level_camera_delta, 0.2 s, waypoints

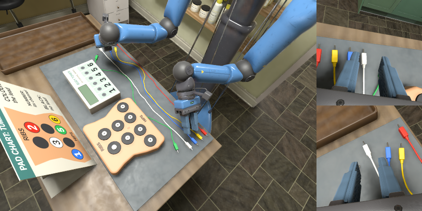R -204 589 717, -31 74 60, 91 5 41, 31. L 203 590 277, 25 65 -72, -84 -23 -49, 34. Base. Camera 686, 11 84 53, 99 -12 0

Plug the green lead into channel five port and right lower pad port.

R465535480495525494497 L460530470509515482495 B500500500
